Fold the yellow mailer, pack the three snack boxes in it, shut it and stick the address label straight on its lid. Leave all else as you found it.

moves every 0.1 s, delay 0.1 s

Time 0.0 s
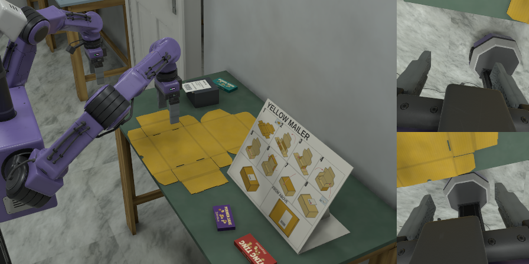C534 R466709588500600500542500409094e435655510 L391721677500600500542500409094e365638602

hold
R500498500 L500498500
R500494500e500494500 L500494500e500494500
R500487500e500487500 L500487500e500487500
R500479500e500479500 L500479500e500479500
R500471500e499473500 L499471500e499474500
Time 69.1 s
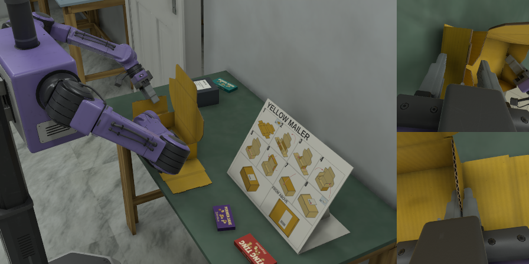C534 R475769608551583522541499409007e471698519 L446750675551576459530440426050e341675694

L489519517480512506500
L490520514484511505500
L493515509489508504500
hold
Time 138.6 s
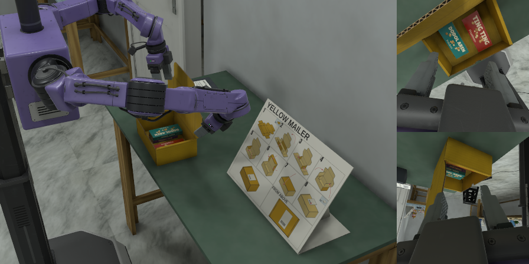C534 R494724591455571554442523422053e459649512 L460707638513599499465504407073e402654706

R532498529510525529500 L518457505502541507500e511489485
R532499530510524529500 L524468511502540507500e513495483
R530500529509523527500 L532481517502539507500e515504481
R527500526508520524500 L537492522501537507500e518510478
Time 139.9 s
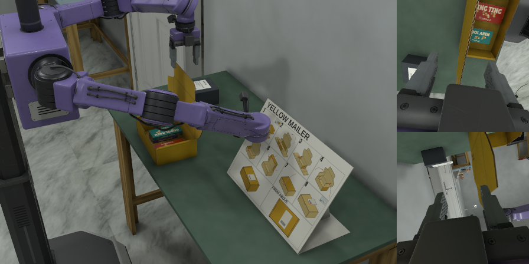C534 R510724605457537582411496455053e465666528 L478694647496600498408496462073e411654694

R485509521 L493529500e497519508
R479513531 L492543500e496528508
R478515535500500499500 L494549500e496531506
R484511527 L497549500e497529503
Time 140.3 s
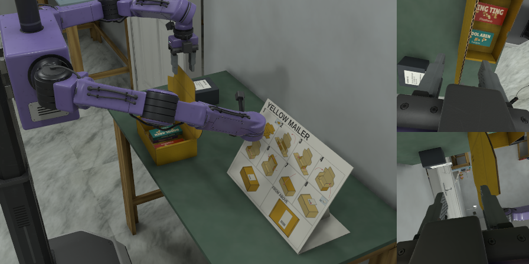C534 R506726610457537582411497455053e465666528 L476702646497600499408497461053e410658696

R490507516 L498547499e497529501
L499540499
L498532499
L499521499
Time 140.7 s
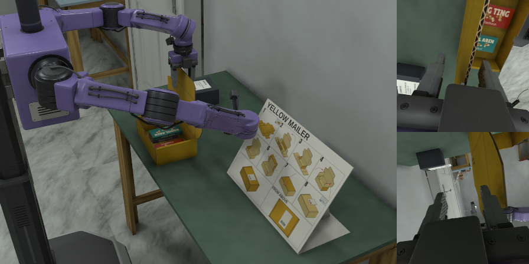C534 R503728616457537582411497455053e466666530 L475716646497600498408497461053e409666696

hold
hold
hold
hold
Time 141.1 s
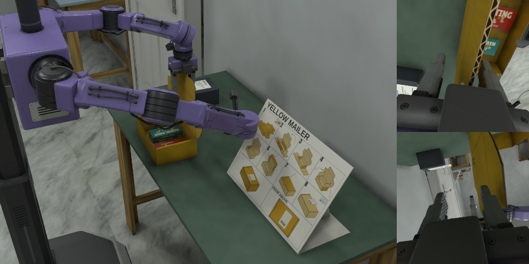C534 R503728616457537582411497455053e466666530 L475720646497600498408497461053e409669696

L500499500500500500460
L500499500500500500460
L500499501500500500464
hold
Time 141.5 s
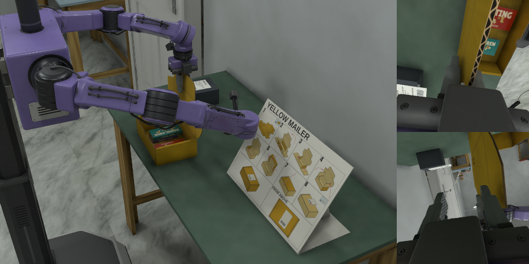C534 R503728616457537582411497455053e466666530 L475720646497600498408497461006e409669696

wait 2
R498500499
R490504493
R480509486
R470512485
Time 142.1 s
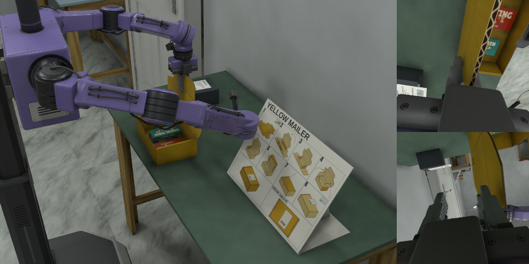C534 R502729616457537582411497455053e466666529 L475720646497600498408497461006e409669696

R463512490
R459509501
R459506512 L500500500
R463504522
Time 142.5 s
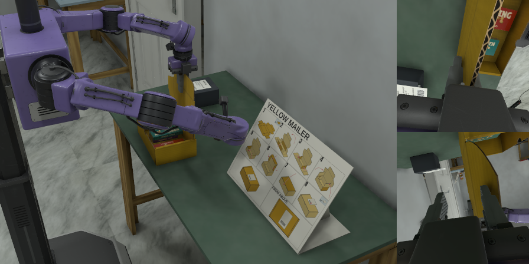C534 R493732612458537583410497456053e464664521 L475720646497600498407497462006e409669696

R469502529
R480501532
R490499532500499500500
R498499524
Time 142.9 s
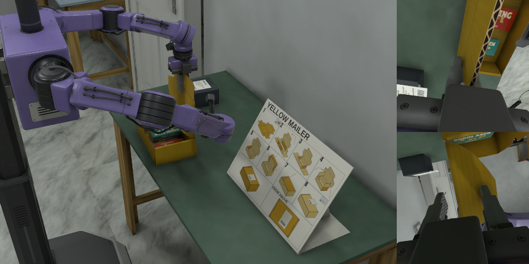C534 R483733619457537582411497455053e464663521 L475720646497600498408497462006e409669696

R500499515
hold
hold
hold
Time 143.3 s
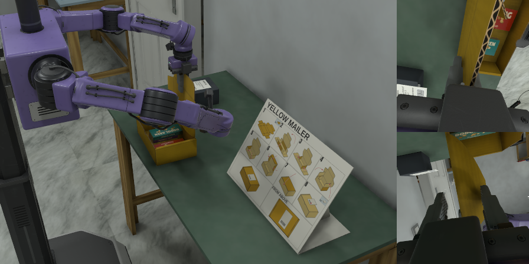C534 R483733625456537582411497454053e465664525 L475720646497600498408497461006e409669696

hold
R502494500500500500460
R503489499500500500460
R504488499500500500460
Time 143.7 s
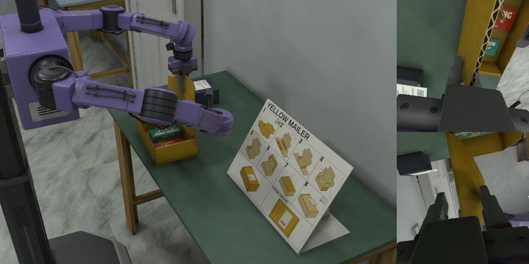C534 R483732625456537582411497454036e465664525 L475720646497600498408497461006e409669696

R503491499500501500480
R501496499 L499500500501500500500
L499501501
hold
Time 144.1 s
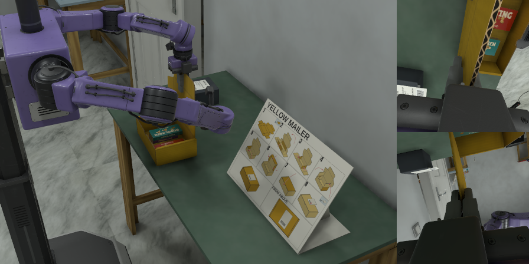C534 R483730625457538582411497455007e465662525 L475719646498600498408497461006e409669697

hold
hold
L500502501501500500540
L499502501501500500540
L499501501501500500535
